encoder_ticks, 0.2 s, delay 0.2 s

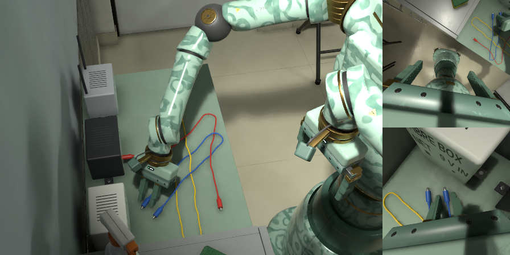R joints 76 36 -108 71 85 -32 20, 595 -216 795, 41 27 -87, 55 -84 0, 24. L joints 121 27 -91 120 148 -107 125, 339 70 1152, 0 0 -100, 0 -100 0, 110. Torso joints 356. Base. Camera 774 387 1893, -28 -55 -79, -89 46 0
2913,2458,819,2854,3012,1684,2271,24,3425,2359,1007,3408,3733,835,3475,110,356,0,0,2048

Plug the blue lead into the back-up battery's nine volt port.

2911,2453,819,2848,3010,1686,2272,0,3425,2359,1007,3407,3734,835,3474,110,356,0,0,2048
